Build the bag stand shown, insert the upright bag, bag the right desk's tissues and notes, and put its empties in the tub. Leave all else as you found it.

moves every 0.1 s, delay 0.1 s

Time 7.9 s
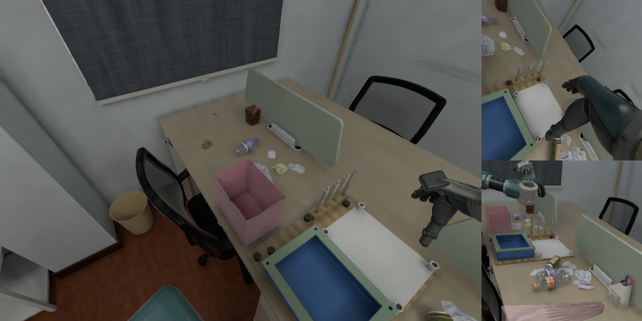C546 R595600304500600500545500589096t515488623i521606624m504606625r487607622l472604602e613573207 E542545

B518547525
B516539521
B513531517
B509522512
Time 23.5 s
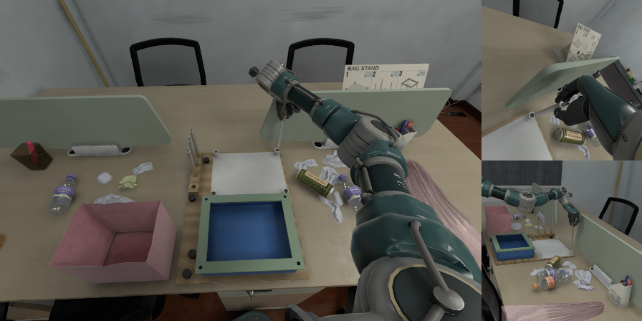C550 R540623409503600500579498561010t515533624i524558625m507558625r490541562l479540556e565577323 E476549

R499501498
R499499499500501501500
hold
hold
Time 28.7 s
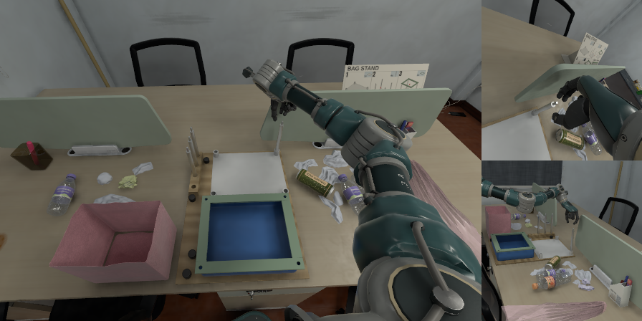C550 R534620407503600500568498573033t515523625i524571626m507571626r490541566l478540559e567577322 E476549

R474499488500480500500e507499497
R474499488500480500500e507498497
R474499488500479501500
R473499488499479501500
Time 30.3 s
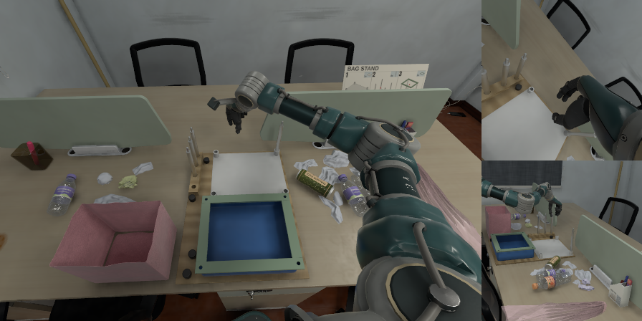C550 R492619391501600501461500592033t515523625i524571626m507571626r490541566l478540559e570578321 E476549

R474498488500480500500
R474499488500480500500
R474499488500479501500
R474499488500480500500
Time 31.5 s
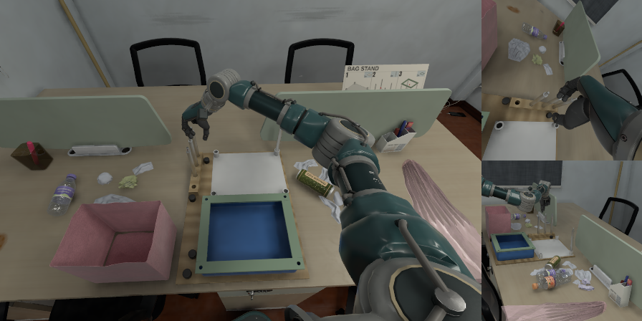C550 R461619378501600500405501530033t515523625i524571626m507571626r490541566l478540559e551580327 E476549

R481499491500485500500e480497504
R485499492500488500500
R490499495500492500500
R493499496500495500500
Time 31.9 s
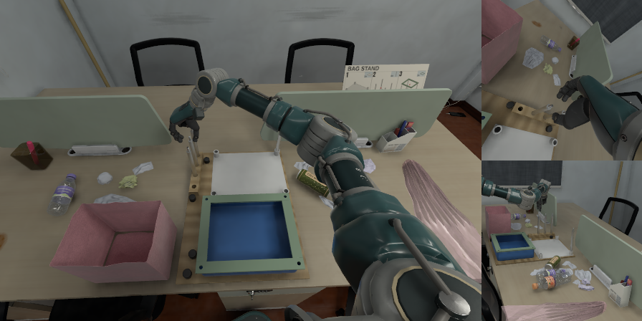C550 R453619375501600500400501509033t515523625i524571626m507571626r490541566l478540559e544579328 E476549

hold
hold
hold
R499500498
hold
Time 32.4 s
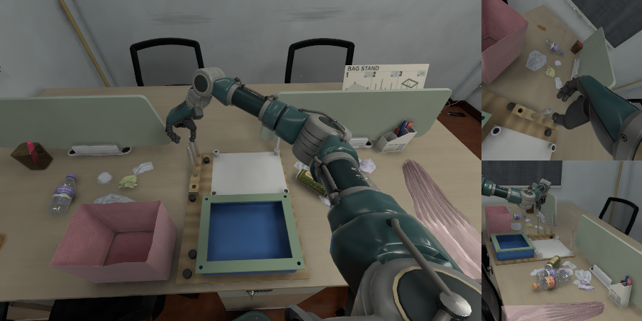C550 R452619374501600500400501505033t515523625i524571626m507571626r490541566l478540559e542579328 E476549

R499501498
hold
R499500498
hold
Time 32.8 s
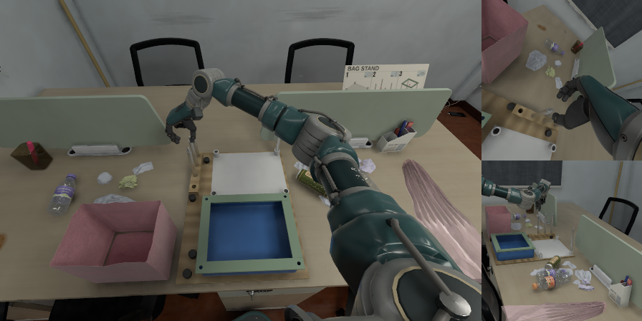C550 R451619374501600500400501505033t515523625i524571626m507571626r490541566l478540559e541579328 E476549

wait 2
R500507499
R500515500
R500522500
R499524499
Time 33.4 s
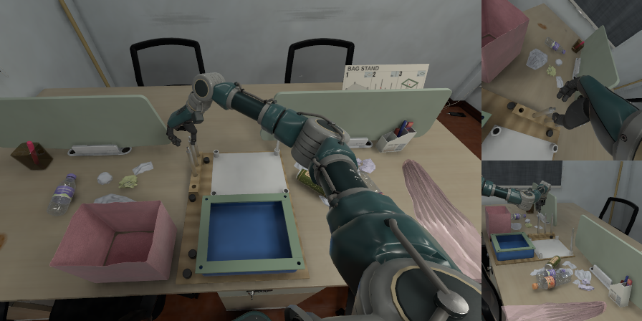C550 R451623374501600500400501505033t515523625i524571626m507571626r490541566l478540559e541580328 E476549

R499526499
R500525499
R500521499
R500516498
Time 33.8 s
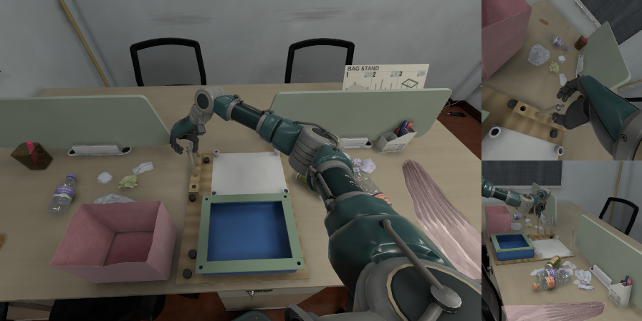C550 R451634374501600500400501505033t515523625i524571626m507571626r490541566l478540559e540585326 E476549

R499509498
hold
hold
Rt500505500i500496500m500496500
Rt500507500i500494500m500494500
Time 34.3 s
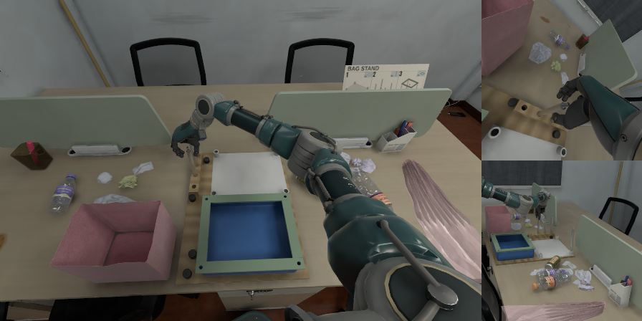C550 R451637374501600500400501505033t515523625i524571626m507571626r490541566l478540559e540587326 E476549

Ri500494500
Rt500506500i500494500m500494500
Rt500506500i500494500m500494500
Rt500506500i500494500m500494500
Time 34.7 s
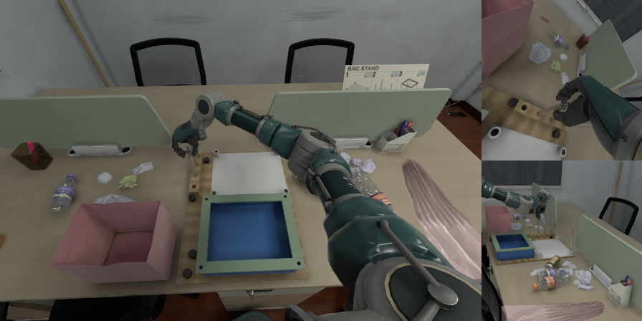C550 R451637374501600500400501505020t515530625i524564626m507565626r490541566l478540559e540587326 E476549

Rt500506500i500494500m500494500
Rt500501499i500494499m500499499
Ri500494500
Rt500505499i500499500m499497499
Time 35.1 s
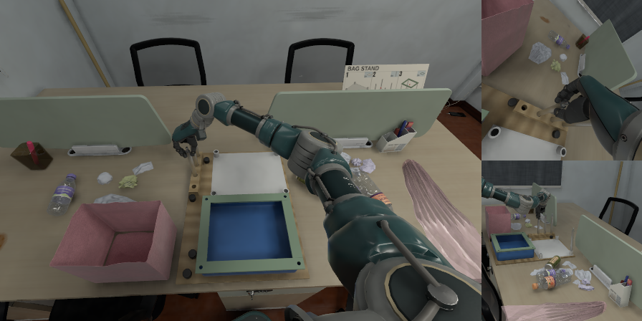C550 R451637374501600500400501505010t515534625i524557626m507560626r490541566l478540559e540587326 E476549

R499498499t500509498i499499499m499495499r500500498l500500499
R499490498r500500497l500500498
R500481498t500507498
R500473498r500500498l501500498
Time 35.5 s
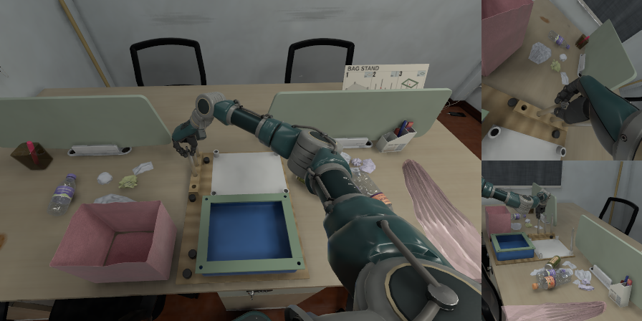C550 R451636374501600500400501505008t515535625i524556625m506560626r490541564l478540558e540587326 E476549

R500472498r500500498e501486505
R499477499
R500484499
hold
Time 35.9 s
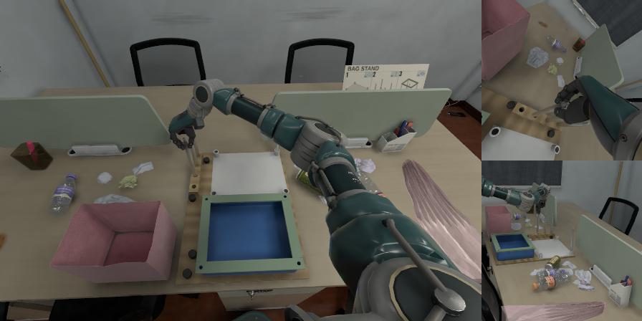C550 R451626374501600501400501505008t515536625i524556625m506560626r491541562l479540556e541582327 E476549

hold
hold
R499499498
hold
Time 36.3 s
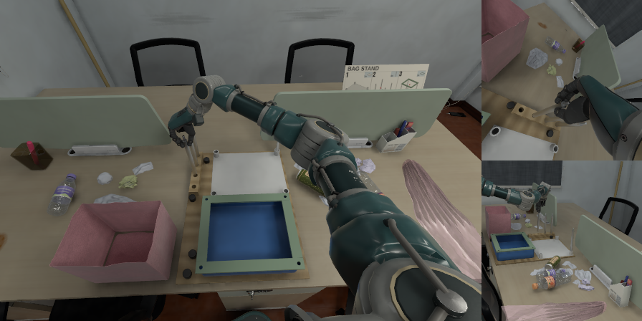C550 R451624374501600500400501505008t515536625i524556625m506560626r491540562l479540556e541581328 E476549

R503498498
R510498497
R520498495
R527497492
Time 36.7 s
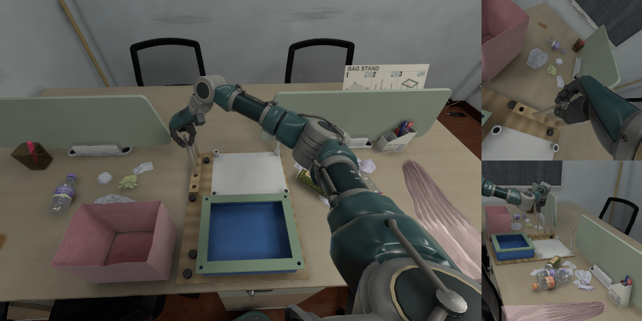C550 R453624374501600500400501505008t515536625i524556625m506560626r491540562l479540556e543581327 E476549

R536496491501500501500t499505499l500500499
R543495490
R550495489
R553494488500499500500e548494484
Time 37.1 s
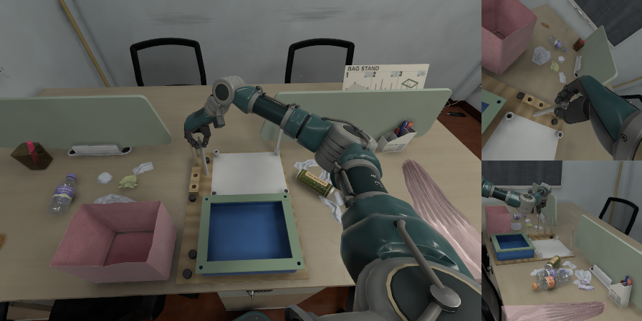C550 R467623371500600501400500505008t515535625i524556625m506560626r491540562l479540556e557582324 E476549

R554494488e548491481
R554494487500500500500
R554494487501500500500
R555494488
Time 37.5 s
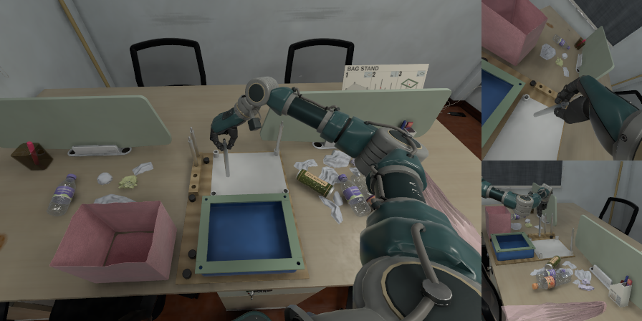C550 R491620366499600502400499505008t515535625i524556625m506560626r491540562l479540555e581578314 E476549

R555495488500500500500
R554495488
R553494488500500501500
R551494488
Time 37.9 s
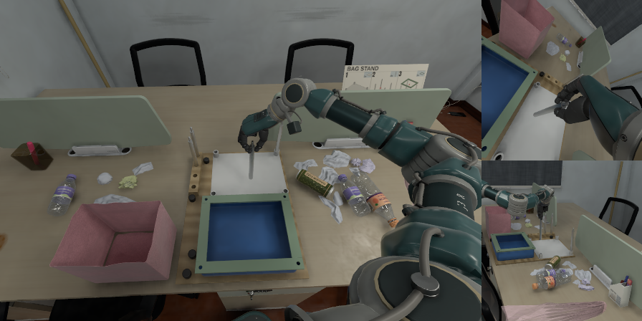C550 R511619362498600503400498505008t515535625i524556625m506560626r491540562l479540555e593573306 E476549

R547495489501500500500
R541496490
R535497492
R529498493
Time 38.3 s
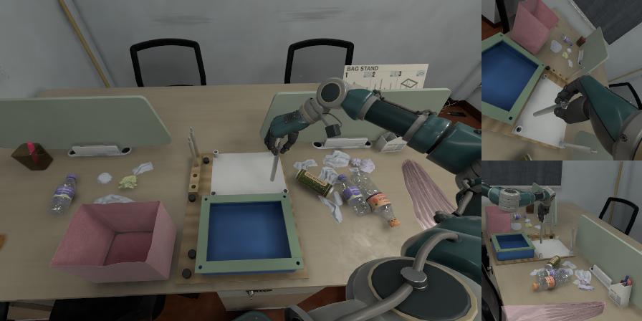C550 R530617359498600504400497504008t515535625i524556625m506560626r491540562l479540555e604564294 E476549

R523502495
R516507496
R510512497
R504514497
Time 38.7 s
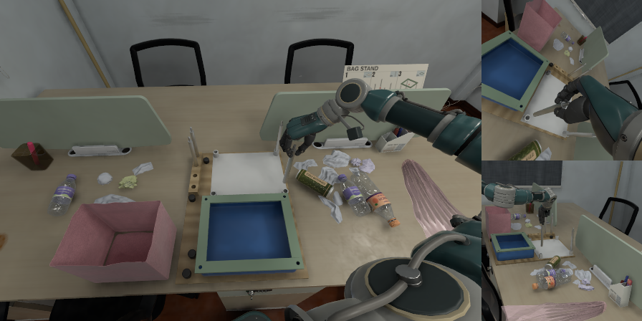C550 R540618357498600504400497504008t515535625i524556625m506560626r491540562l479540555e608559289 E476549

R501513498
R499509498
R499505499
hold
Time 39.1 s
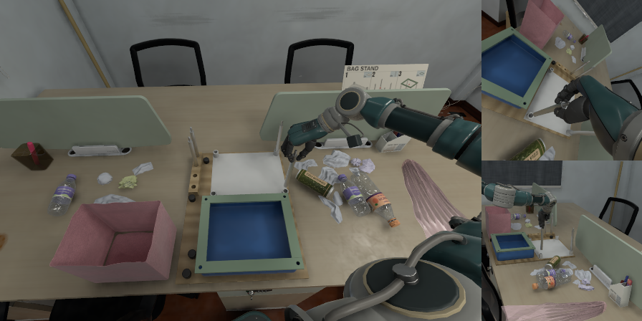C550 R541623357498600504400498504008t515535625i524556625m506560626r491540562l479540555e608560288 E476549

R500501499
hold
hold
R499499498
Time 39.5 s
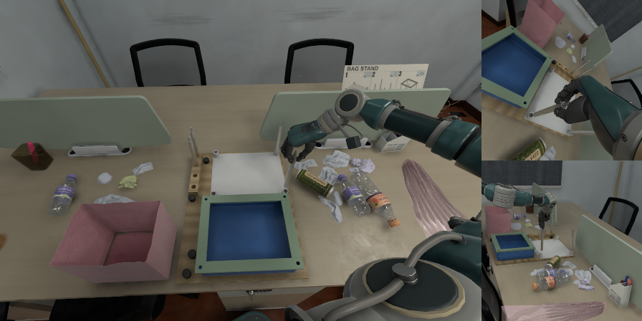C550 R541624357498600504400498504008t515535625i524556625m506560626r491540562l479540555e608560289 E476549

hold
hold
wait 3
R500498499
hold
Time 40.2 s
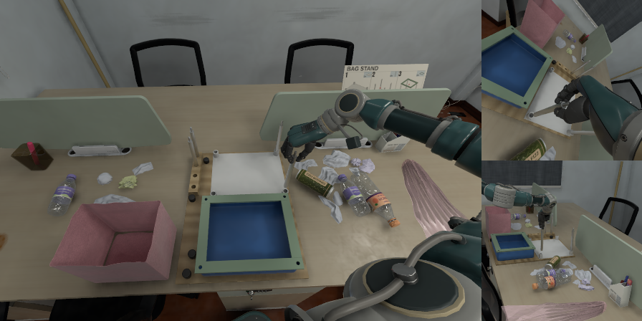C550 R541624357498600504400498504008t515535625i524556625m506560626r491540562l479540555e608560289 E476549

hold
R499499499
hold
hold
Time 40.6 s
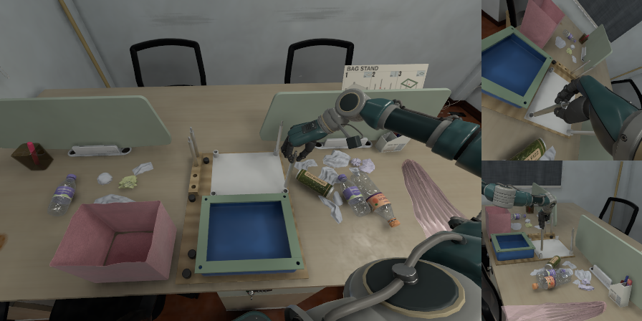C550 R541623357498600504400498504008t515535625i524556625m506560626r491540562l479540555e608560289 E476549

R500505496
R500510494
R501512494
R500509497
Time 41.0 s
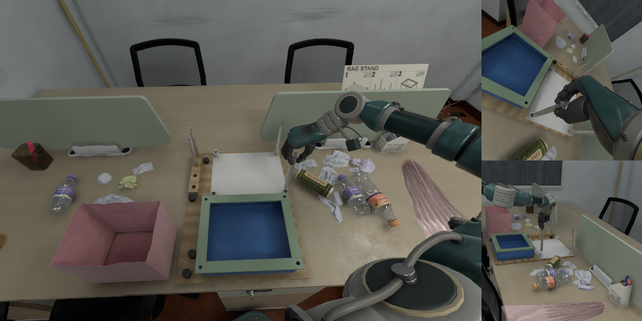C550 R542626356498600504400498504008t515535625i524556625m506560626r491540562l479540555e608560288 E476549

R500507498
R499506498
R499506498
R499507499
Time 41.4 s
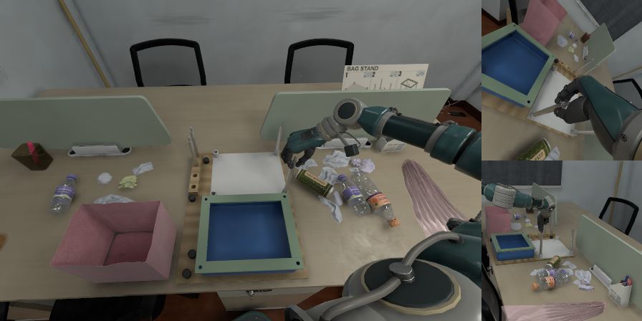C550 R542629355498600504400498504008t515535625i524556625m506560626r491540562l479540555e608560288 E476549

R499511499
R499515499
R499515498
R500511499
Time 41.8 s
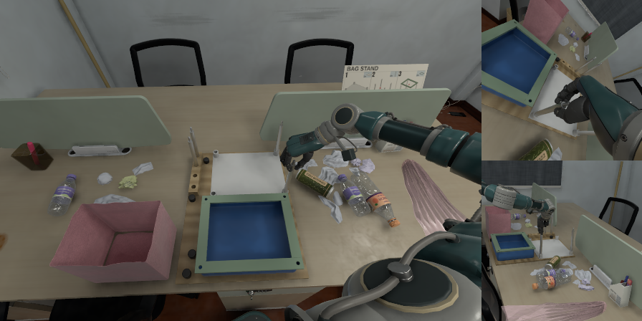C550 R542634355498600504400498504008t515535625i524556625m506560626r491540562l479540555e608562289 E476549

R500505499
hold
hold
Rt500503499i500499500m500498499
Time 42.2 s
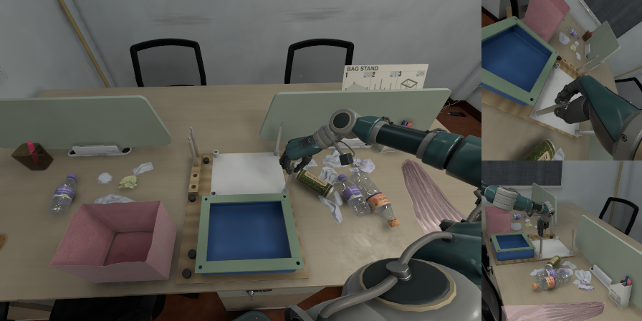C550 R542637355498600504400498504008t515535625i524556625m506560626r491540562l479540555e607563290 E476549

Rt501500500i500501500m500499500
Rt500499500m500501500
Rt500498500i500502500m500502500
Rt500498500i500503500m500503500
Rt500497500i500503500m500503500
Rt500492499i500508500m500507499r500500502l500500502
Rt500491499i500510500m500508499
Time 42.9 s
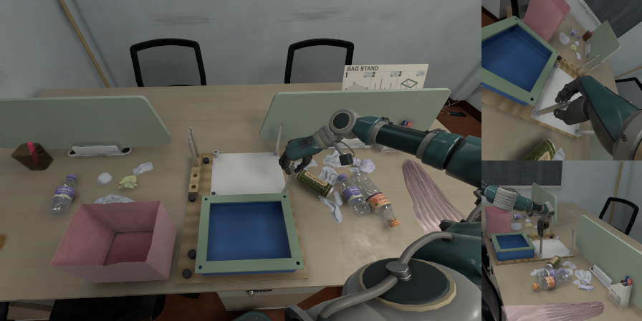C550 R542637355498600504400498504014t515532625i524559625m506563626r491540562l479540555e607563290 E476549

Ri500509500m500505499l500499502
Rr500500502l500500502
Rt500499500
Rr499500502l500500502
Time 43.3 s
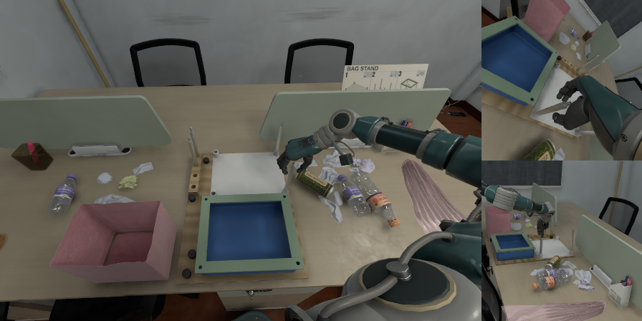C550 R542637355498600504400498504031t515523624i524570625m506570625r491540564l479539558e607563290 E476549

hold
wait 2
R499490498
R499480499
R498467499
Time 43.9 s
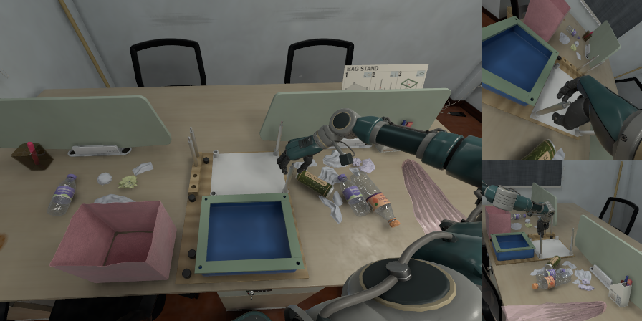C550 R542636355498600504400498504032t515523624i524570625m506570625r490540566l478539560e607563289 E476549

R494462500500501500500t500499500i500501500m500501500
R484465504500504500500
R472474510500507500500
R458483515499510501500
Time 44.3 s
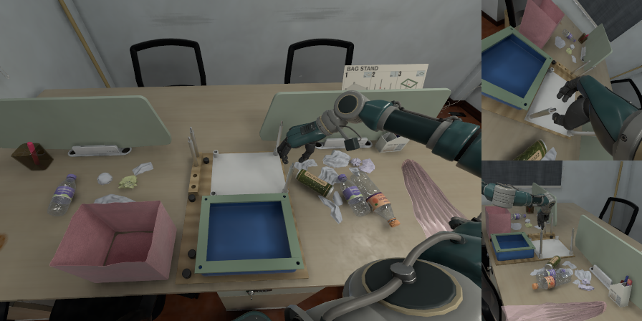C550 R539622356498600504400498507033t515523624i524570625m506571625r490540566l478539560e608560289 E476549

R449489518499512500500e479522528
R445491519499513500500e474522531
R444492519500513500500e470518533
R445494518500513500500e468518531
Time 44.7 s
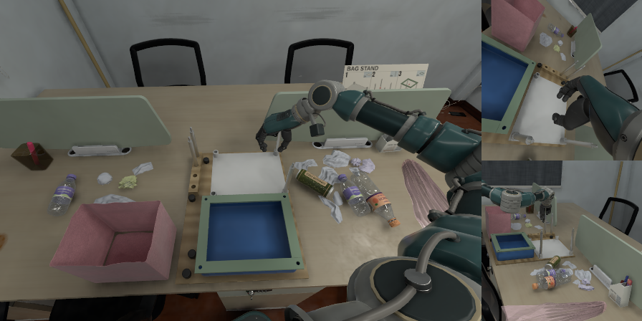C550 R521617363499600503402498522033t515523624i524571625m506571625r490540566l478539560e600568299 E476549

R445495518500512500500
R445498518500512501500
R444500518500512501500
R444501518500512500500
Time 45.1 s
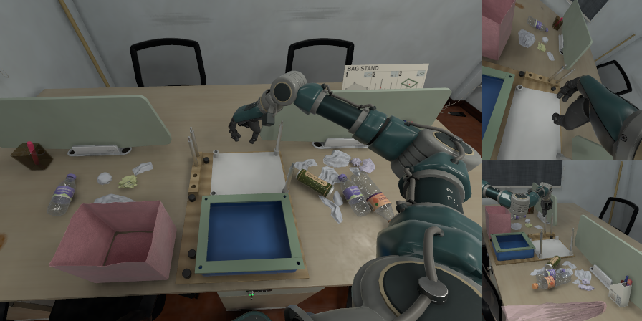C550 R499615372499600502408498539033t515523624i524571625m506571625r490540566l478539560e585575312 E476549

R444501517499512500500
R445502517499511500500
R446503517500511500500
R448504515500511500500
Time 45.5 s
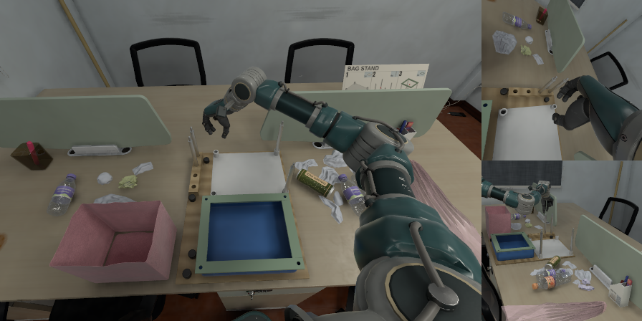C550 R476616379499600501415499553033t515523624i524571625m506571625r490540566l478539560e566579322 E476549

R452504514500510500500
R460504511500508500500
R469503509501506500500
R479503506501504500500e477497503
